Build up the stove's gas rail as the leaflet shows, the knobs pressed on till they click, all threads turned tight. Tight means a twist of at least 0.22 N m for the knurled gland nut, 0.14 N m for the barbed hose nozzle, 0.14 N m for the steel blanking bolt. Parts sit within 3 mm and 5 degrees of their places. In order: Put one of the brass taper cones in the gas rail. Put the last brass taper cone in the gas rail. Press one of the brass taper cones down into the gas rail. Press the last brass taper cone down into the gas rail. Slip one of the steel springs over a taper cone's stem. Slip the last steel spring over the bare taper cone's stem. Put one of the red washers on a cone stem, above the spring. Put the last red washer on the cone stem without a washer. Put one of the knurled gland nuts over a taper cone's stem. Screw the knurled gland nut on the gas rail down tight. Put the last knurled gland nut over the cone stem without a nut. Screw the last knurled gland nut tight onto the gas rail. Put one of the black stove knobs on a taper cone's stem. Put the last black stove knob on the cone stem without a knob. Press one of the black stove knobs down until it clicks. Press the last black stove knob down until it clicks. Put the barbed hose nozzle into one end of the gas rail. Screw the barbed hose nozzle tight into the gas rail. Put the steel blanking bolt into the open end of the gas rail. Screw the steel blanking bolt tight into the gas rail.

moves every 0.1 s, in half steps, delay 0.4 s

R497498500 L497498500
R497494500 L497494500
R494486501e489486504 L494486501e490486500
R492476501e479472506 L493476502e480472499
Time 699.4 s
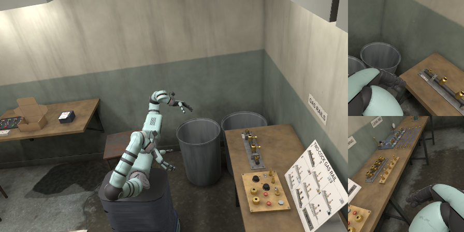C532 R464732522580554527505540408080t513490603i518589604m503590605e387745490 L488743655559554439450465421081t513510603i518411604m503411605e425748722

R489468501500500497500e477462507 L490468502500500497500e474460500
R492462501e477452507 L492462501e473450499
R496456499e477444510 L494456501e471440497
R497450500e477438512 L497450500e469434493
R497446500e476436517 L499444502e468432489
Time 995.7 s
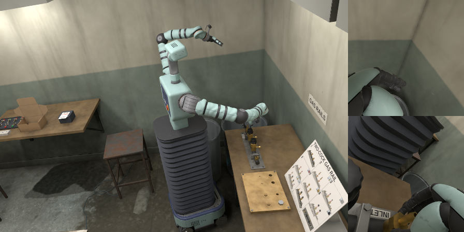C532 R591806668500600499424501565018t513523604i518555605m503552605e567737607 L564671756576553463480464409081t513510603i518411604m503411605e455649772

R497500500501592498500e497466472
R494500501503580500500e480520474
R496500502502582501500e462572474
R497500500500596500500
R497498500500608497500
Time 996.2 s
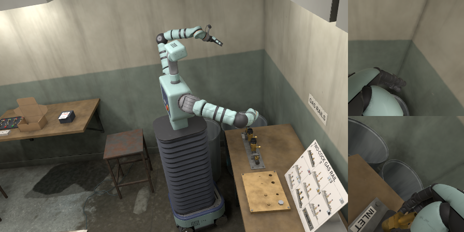C532 R591806668500600498514501599017t513524604i519555605m503552605e563730587 L563670756576553463480464409081t513510603i518411604m503411605e455649772

R499498502500610497500
R499498502500610497500
R500498500498610499500t506520493
R500498500498600499500
R500498500497578497500
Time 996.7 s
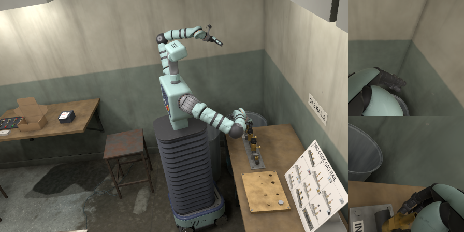C532 R591806668499600500586501552017t511524604i519555605m503552605e555745583 L564670756576553463480464409081t513510603i518411604m503411605e455650772

R497498500496550499500e481534555
R498498499497522500500
R500498500
hold
hold
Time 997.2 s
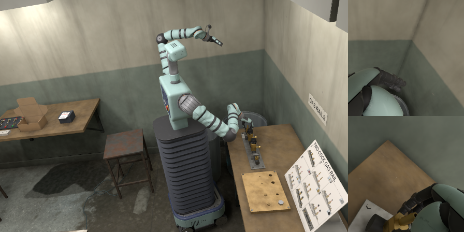C532 R591806668500600501595500468017t512523604i519554605m503552605e548765601 L564670756576553463480464409081t513510603i518411604m503411605e455650772

Rt504512497i499493498m500498499
Rt500501500i500499500m500499500
R500498500499496502500t500499500i500501500m500501500
R500498500499488502500t500499500i500502500m500502500
R500498500499470502500t501499500i500502500m500503500
R498498499500450500500t501498500i500503500m500503500
R498496499500424500500t501494500i500507500m500510500
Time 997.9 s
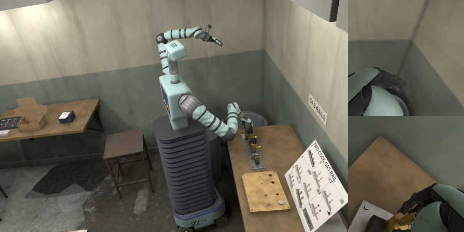C532 R591806668500600501593500462018t512522604i519555605m503552605e547766605 L564670756576553463480464409081t513510603i518411604m503411605e455649772

R498496499499400502500t501494500i499505500m501510500e526426423
R498498499500390500500t501496500i499504500m501506500
R498498499500390500500t500499500
R496498499500390503500
R496496499500390503500t500501500e542404490
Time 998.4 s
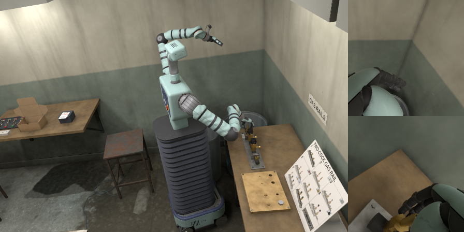C532 R591806668500600500600500500027t512518604i519559605m503557605e551759595 L564671756576553463480464409081t513510603i518411604m503411605e455649772

R499494502502404501500
R506494499502420501500
R506494499500422500500e512496523
R500496500500410500500
R494496501502396501500
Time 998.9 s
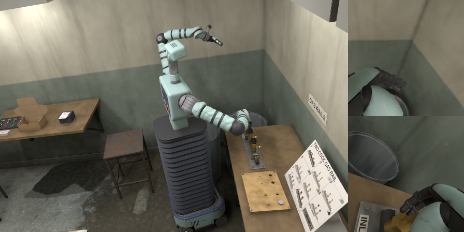C532 R590807668500600499551501586035t513515604i518563605m504563605e559736583 L564670756576553463480464409081t513510603i518411604m503411605e455649772

R494494501503390503500
R496496502502392501500
R497498503500392500500
R496496502498390499500
R496496502498390499500
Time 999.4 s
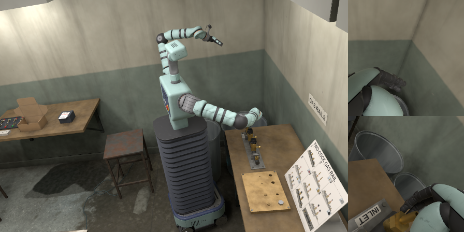C532 R591806668501600499470501595035t513516604i518563605m504563605e563735591 L564670756576553463480464409081t513510603i518411604m503411605e455649772

R496496499497390497500
R497496497497390497500
R498496496497390497500e496488574
R498496496497392497500
R500496497497392497500
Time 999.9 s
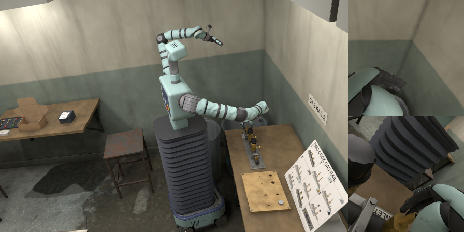C532 R591806669499600502403499523035t513516604i518563605m504563605e567738617 L564671756576553463480464409081t513510603i518411604m503411605e455649772

R500498497497390497500e501498508
R501498496498390499500
R501498496500392500500
R500496497501398498500
R498496499500418497500
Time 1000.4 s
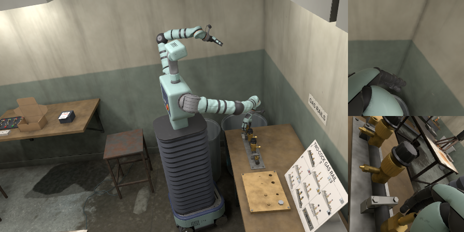C532 R590806668499600501431500428035t513516604i518563605m504563605e566737632 L564671756576553463480464409081t513510603i518411604m503411605e455649772

R497496497498442499500
R497498497500470500500
hold
hold
hold
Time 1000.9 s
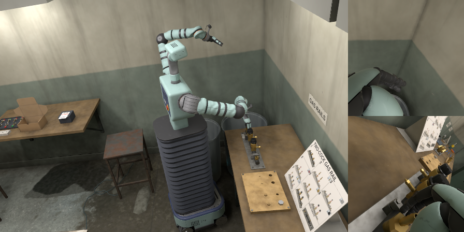C532 R591806668500600500520500402035t513516604i518563605m504563605e566740624 L564670756576553463480464409081t513510603i518411604m503411605e455650772

Rt500503500i500497500m500497500
Rt500505500i500496500m500495500
Ri500496500m500495500
Rt500504500i500496500m500495500
Rt500504500i500496500m500495500
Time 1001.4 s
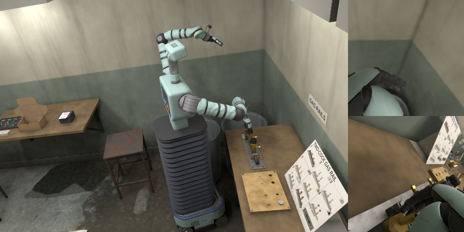C532 R591806668500600500532500405035t513516604i518563605m504563605e566741622 L564671756576553463480464409081t513510603i518411604m503411605e455650772

Rt500504500i500496500m500495500
Rt500499500i500496500m500495500
Rt500505499i500497499m500498499
Rt501516495i499491497m500496497
Rt503526491i499486495m500493497
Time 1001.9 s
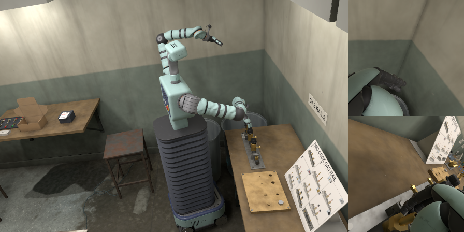C532 R591806668500600500532500405023t513521604i518557605m504557605e566741622 L564670756576553463480464409081t513510603i518411604m503411605e455650772

R500498500500510500500t503526490i499485495m500492497
R498498499500548500500t503526490i499484494m500492497
R498498499500586500500i499483494
R498496499500602500500
R498496499500604500500
R498496499501604498500
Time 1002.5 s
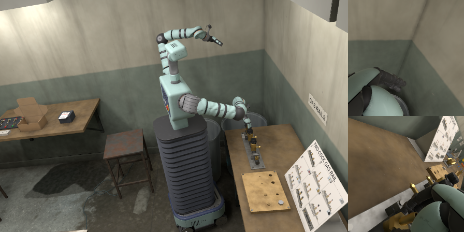C532 R591806668500600500525500403018t512524604i518555605m503553605e566741623 L564670756576553463480464409081t513510603i518411604m503411605e455650772

R497496497501604498500
R497496497500604500500
R497498497500604500500
R497498497500604500500
R497498497501604498500
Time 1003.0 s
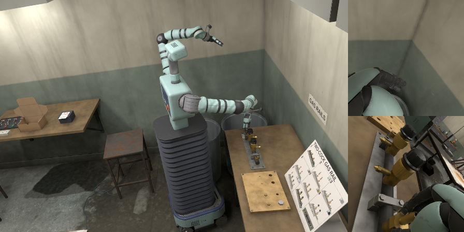C532 R591806668500600500434500425017t512524604i517555605m503553604e567735632 L564671756576553463480464409081t513510603i518411604m503411605e455650772

R497498497501604498500
R496498499502604501500e496502407
R497498500502604501500
R497498500501604498500
R497498500500604497500
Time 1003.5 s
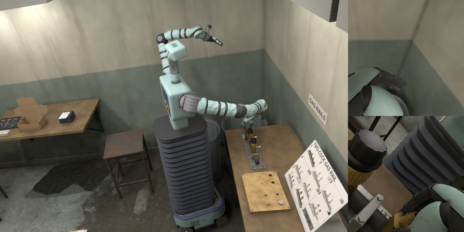C532 R591806668500600499401500516017t512524604i517555605m503552604e568736622 L564671756576553463480464409081t513510603i518411604m503411605e455650772

R497498500501602498500e481480422
R498498499501600498500
R498498499500596500500
R497498500500584500500e500466477
R494498501503574500500e482520475
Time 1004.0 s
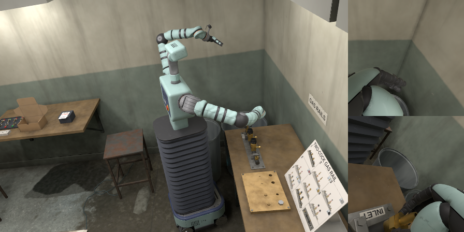C532 R591806668500600499460501592017t512524604i517555605m503552604e565736596 L564670756576553463480464409081t513510603i518411604m503411605e455650772

R496498502503574500500t503525490m501495498e466564472
R497498500500586500500
R498498499500596500500
R500498500500580497500
R501496498500556497500t510524491m501492498
